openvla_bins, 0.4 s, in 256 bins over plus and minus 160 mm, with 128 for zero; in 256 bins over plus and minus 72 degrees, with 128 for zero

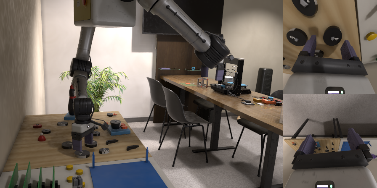R 351 -89 1323, -4 98 22, 45 21 -87, 94. L -254 220 1154, -4 97 22, -38 19 -91, 72. Base. Camera 1323, 4 -98 -22

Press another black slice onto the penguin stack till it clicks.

128 128 128 128 128 128 255 127 129 126 128 129 128 196 128 128 128
